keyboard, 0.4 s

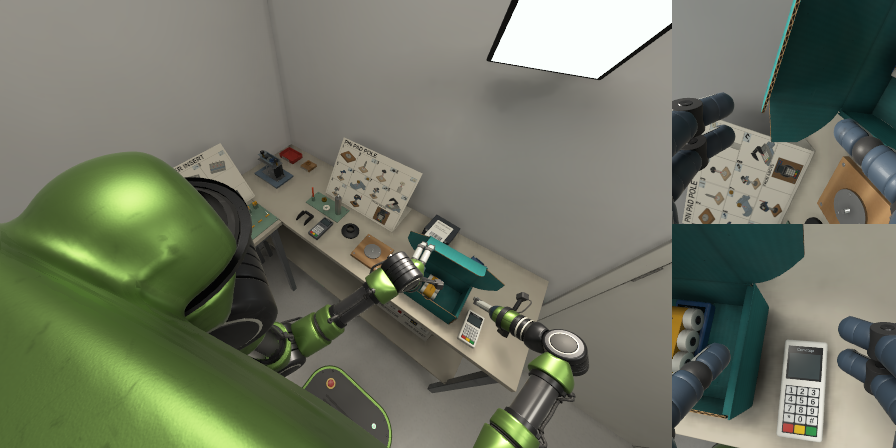R 498 771 258, 22 79 57, 89 7 -45, 70, tips 0 -45 146, 12 43 146, -12 43 146. L 282 670 377, 60 40 69, -8 89 -45, 65, tips 0 42 146, 12 -40 147, -12 -40 147. Base. Camera 928, 0 79 61, 100 0 0

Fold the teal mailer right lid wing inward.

R> d18 r9 w4 i2 q11 j2 L> a19 f13 w43 k21 q4 l5
